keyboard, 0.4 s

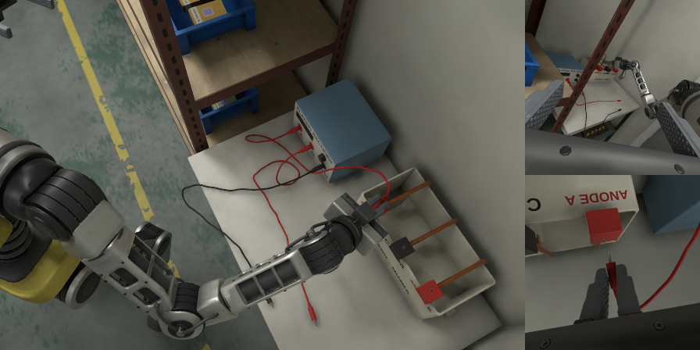R 230 830 279, 65 48 59, -67 -1 75, 11. L -466 632 598, 92 7 -38, -34 -32 -89, 110. Base. Camera 1027, -1 92 38, 100 1 0

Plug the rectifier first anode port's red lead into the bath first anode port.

R> f21 x11
